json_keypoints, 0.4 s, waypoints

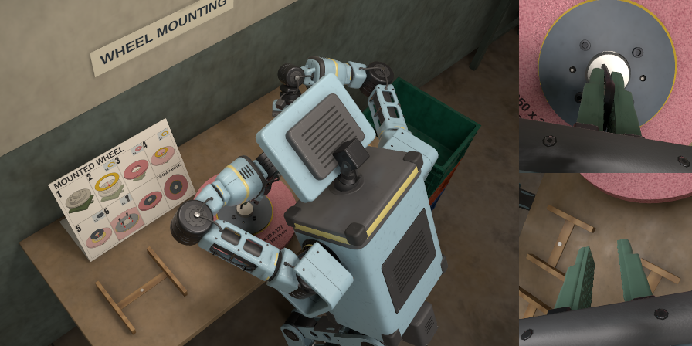R 423 -183 203, -36 41 -84, 88 46 -16, 24. L 396 87 171, 27 15 -95, 48 -88 -1, 6. Base. Camera -183 931 1733, 31 -49 -81, -79 -61 6
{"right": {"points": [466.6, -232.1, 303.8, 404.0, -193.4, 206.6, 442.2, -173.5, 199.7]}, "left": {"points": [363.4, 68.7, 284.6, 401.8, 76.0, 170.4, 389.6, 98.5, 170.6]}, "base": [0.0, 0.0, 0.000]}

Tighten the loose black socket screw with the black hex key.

{"right": {"points": [466.5, -232.0, 304.1, 403.9, -193.2, 206.8, 442.2, -173.3, 199.9]}, "left": {"points": [370.3, 57.4, 283.4, 404.4, 79.7, 170.0, 389.9, 93.6, 170.2]}, "base": [-0.1, 0.1, 0.000]}
